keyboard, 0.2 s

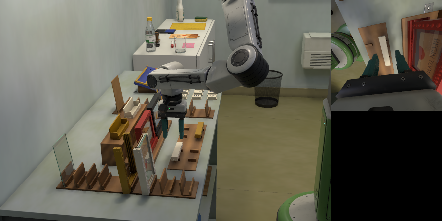R 9 680 1501, 1 100 0, -98 1 18, 46. Base. Camera 778, -1 37 93, 100 3 0

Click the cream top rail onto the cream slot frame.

> d8 f25 w12
